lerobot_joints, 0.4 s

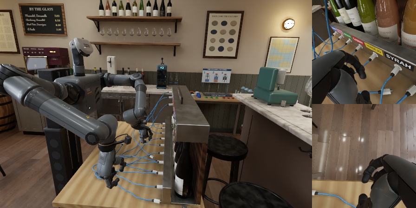R joints 28 118 -55 103 -68 60 -61, 425 -461 178, 34 50 -80, -41 -69 -60, 11, tips 17 27 107, 26 66 109, 6 43 75, -13 41 67. L joints 95 16 -98 83 -106 91 -19, 483 -66 111, 18 -16 -97, -36 -93 8, 13, tips 17 -25 108, 26 -66 109, 6 -44 75, -13 -41 66. Torso joints 666. Base. Camera 601 -997 636, -7 96 -28, 100 8 2
{"right_j1.pos": 27.6, "right_j2.pos": 117.6, "right_j3.pos": -54.8, "right_j4.pos": 103.4, "right_j5.pos": -68.2, "right_j6.pos": 60.1, "right_j7.pos": -61.2, "right_grip.pos": 12, "right_thumb_x.pos": 17.2, "right_thumb_y.pos": 26.6, "right_thumb_z.pos": 107.4, "right_index_x.pos": 25.7, "right_index_y.pos": 65.5, "right_index_z.pos": 108.9, "right_middle_x.pos": 5.6, "right_middle_y.pos": 43.4, "right_middle_z.pos": 75.0, "right_ring_x.pos": -13.1, "right_ring_y.pos": 40.5, "right_ring_z.pos": 66.6, "left_j1.pos": 95.2, "left_j2.pos": 16.5, "left_j3.pos": -97.6, "left_j4.pos": 82.6, "left_j5.pos": -106.3, "left_j6.pos": 90.5, "left_j7.pos": -19.1, "left_grip.pos": 13, "left_thumb_x.pos": 17.2, "left_thumb_y.pos": -25.3, "left_thumb_z.pos": 108.0, "left_index_x.pos": 25.7, "left_index_y.pos": -65.9, "left_index_z.pos": 109.1, "left_middle_x.pos": 5.6, "left_middle_y.pos": -43.6, "left_middle_z.pos": 74.9, "left_ring_x.pos": -13.1, "left_ring_y.pos": -40.6, "left_ring_z.pos": 66.3, "t1.pos": 666.2, "forward.pos": 0.0, "left.pos": 0.0, "turn_left.pos": 0.0}

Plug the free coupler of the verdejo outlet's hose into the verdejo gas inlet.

{"right_j1.pos": 27.6, "right_j2.pos": 117.6, "right_j3.pos": -54.9, "right_j4.pos": 103.4, "right_j5.pos": -68.1, "right_j6.pos": 60.1, "right_j7.pos": -61.4, "right_grip.pos": 12, "right_thumb_x.pos": 17.2, "right_thumb_y.pos": 26.7, "right_thumb_z.pos": 107.4, "right_index_x.pos": 25.4, "right_index_y.pos": 65.6, "right_index_z.pos": 108.4, "right_middle_x.pos": 5.6, "right_middle_y.pos": 43.2, "right_middle_z.pos": 74.6, "right_ring_x.pos": -13.5, "right_ring_y.pos": 40.5, "right_ring_z.pos": 65.9, "left_j1.pos": 88.5, "left_j2.pos": 11.9, "left_j3.pos": -102.5, "left_j4.pos": 72.2, "left_j5.pos": -111.7, "left_j6.pos": 82.7, "left_j7.pos": -22.6, "left_grip.pos": 8, "left_thumb_x.pos": 17.1, "left_thumb_y.pos": -28.3, "left_thumb_z.pos": 106.7, "left_index_x.pos": 25.4, "left_index_y.pos": -63.0, "left_index_z.pos": 108.1, "left_middle_x.pos": 5.6, "left_middle_y.pos": -43.5, "left_middle_z.pos": 73.9, "left_ring_x.pos": -13.5, "left_ring_y.pos": -40.5, "left_ring_z.pos": 65.6, "t1.pos": 666.3, "forward.pos": 0.0, "left.pos": 0.0, "turn_left.pos": 0.0}
